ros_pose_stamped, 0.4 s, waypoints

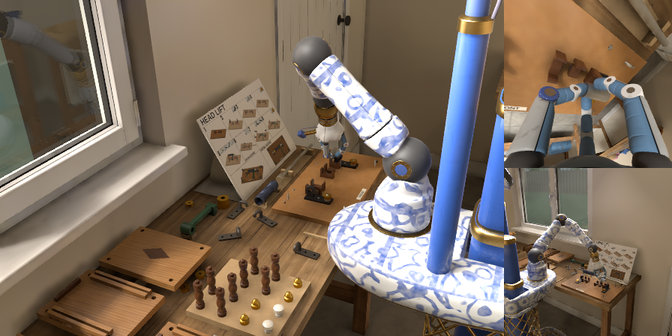R 374 -365 83, 0 -33 -94, -1 -94 33, 15, tips 0 -9 144, 18 8 146, -16 6 146. Base. Camera -153 1141 893, 43 -77 -47, -88 -46 -5
pose: {position: {x: 0.3741, y: -0.3646, z: 0.0828}, orientation: {x: 0.986, y: -0.002, z: 0.002, w: 0.166}}
gripper: {position: 0.0147}
thumb: {thumb_x: 0.0000, thumb_y: -0.0091, thumb_z: 0.1435}
index: {index_x: 0.0184, index_y: 0.0077, index_z: 0.1456}
middle: {middle_x: -0.0159, middle_y: 0.0058, middle_z: 0.1460}
base: {forward: 0.0000, left: 0.0000, turn_left: 0.000}

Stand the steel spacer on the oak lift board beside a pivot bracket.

pose: {position: {x: 0.3717, y: -0.3727, z: 0.0808}, orientation: {x: 0.991, y: 0.001, z: 0.005, w: 0.134}}
gripper: {position: 0.0000}
thumb: {thumb_x: 0.0000, thumb_y: -0.0050, thumb_z: 0.1414}
index: {index_x: 0.0048, index_y: 0.0032, index_z: 0.1394}
middle: {middle_x: -0.0014, middle_y: 0.0010, middle_z: 0.1389}
base: {forward: -0.0002, left: 0.0000, turn_left: 0.000}
